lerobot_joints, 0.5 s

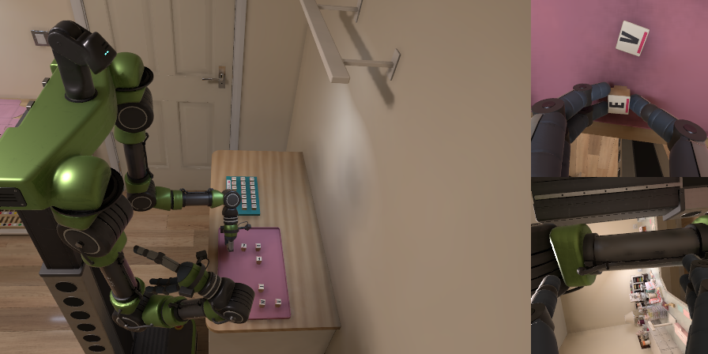R joints 17 0 129 0 108 0, 176 -251 581, -95 29 -11, 10 -4 -99, 126, tips 0 -75 146, 12 74 147, -12 74 147. L joints 10 -9 91 39 -87 81, 394 210 40, 0 1 -100, 8 -100 -1, 18, tips 0 17 145, 12 -18 146, -12 -17 147. Torso joints 785. Base. Camera 348 -781 1410, 12 71 -69, 99 -7 10
{"right_j1.pos": 17.2, "right_j2.pos": -0.1, "right_j3.pos": 128.7, "right_j4.pos": 0.0, "right_j5.pos": 107.6, "right_j6.pos": 0.2, "right_grip.pos": 100, "right_thumb_x.pos": 0.0, "right_thumb_y.pos": -74.8, "right_thumb_z.pos": 145.6, "right_index_x.pos": 11.5, "right_index_y.pos": 73.6, "right_index_z.pos": 146.7, "right_middle_x.pos": -11.5, "right_middle_y.pos": 73.6, "right_middle_z.pos": 146.7, "left_j1.pos": 10.4, "left_j2.pos": -8.9, "left_j3.pos": 90.9, "left_j4.pos": 39.1, "left_j5.pos": -87.4, "left_j6.pos": 80.6, "left_grip.pos": 14, "left_thumb_x.pos": 0.0, "left_thumb_y.pos": 17.5, "left_thumb_z.pos": 145.0, "left_index_x.pos": 11.5, "left_index_y.pos": -18.0, "left_index_z.pos": 146.3, "left_middle_x.pos": -11.5, "left_middle_y.pos": -17.2, "left_middle_z.pos": 146.6, "t1.pos": 784.7, "forward.pos": 0.0, "left.pos": 0.0, "turn_left.pos": 0.0}

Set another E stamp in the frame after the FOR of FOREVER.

{"right_j1.pos": 17.2, "right_j2.pos": 0.0, "right_j3.pos": 128.6, "right_j4.pos": -0.1, "right_j5.pos": 107.6, "right_j6.pos": 0.2, "right_grip.pos": 100, "right_thumb_x.pos": 0.0, "right_thumb_y.pos": -74.8, "right_thumb_z.pos": 145.6, "right_index_x.pos": 11.5, "right_index_y.pos": 73.6, "right_index_z.pos": 146.8, "right_middle_x.pos": -11.5, "right_middle_y.pos": 73.6, "right_middle_z.pos": 146.8, "left_j1.pos": 13.0, "left_j2.pos": -8.6, "left_j3.pos": 100.2, "left_j4.pos": 33.2, "left_j5.pos": -97.8, "left_j6.pos": 74.3, "left_grip.pos": 2, "left_thumb_x.pos": 0.0, "left_thumb_y.pos": 5.9, "left_thumb_z.pos": 141.0, "left_index_x.pos": 11.5, "left_index_y.pos": -7.8, "left_index_z.pos": 143.1, "left_middle_x.pos": -11.5, "left_middle_y.pos": -7.0, "left_middle_z.pos": 143.3, "t1.pos": 784.7, "forward.pos": 0.0, "left.pos": 0.0, "turn_left.pos": 0.0}
